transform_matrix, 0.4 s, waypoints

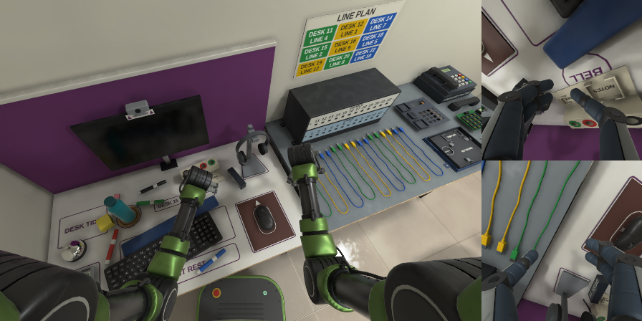R 552 -236 885, 0 -1 -100, -81 59 -1, 72, tips 0 -45 145, 12 44 147, -12 44 147. L 523 136 821, 26 -30 -92, 27 93 -23, 26, tips 0 22 145, 12 -21 147, -12 -21 147. Base. Head 0 57. Camera 103 0 1689, 54 0 -84, 0 -100 0
right matrix: -0.592 -0.806 0.003 0.552 -0.806 0.592 -0.008 -0.236 0.005 -0.007 -1.000 0.885; gripper: 0.072; thumb: 0.000 -0.045 0.145; index: 0.012 0.044 0.147; middle: -0.012 0.044 0.147
left matrix: -0.928 0.270 0.256 0.523 0.187 0.934 -0.305 0.136 -0.321 -0.235 -0.917 0.821; gripper: 0.026; thumb: 0.000 0.022 0.145; index: 0.012 -0.021 0.147; middle: -0.012 -0.021 0.147
base: 0.000 0.000 0.000
head: 0.000 0.996

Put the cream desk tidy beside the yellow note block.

right matrix: -0.592 -0.806 0.002 0.551 -0.806 0.592 -0.008 -0.236 0.005 -0.007 -1.000 0.886; gripper: 0.073; thumb: 0.000 -0.046 0.145; index: 0.012 0.045 0.147
left matrix: -0.587 0.790 0.177 0.614 0.803 0.595 0.006 0.179 -0.101 0.146 -0.984 0.844; gripper: 0.025
head: 0.001 0.996
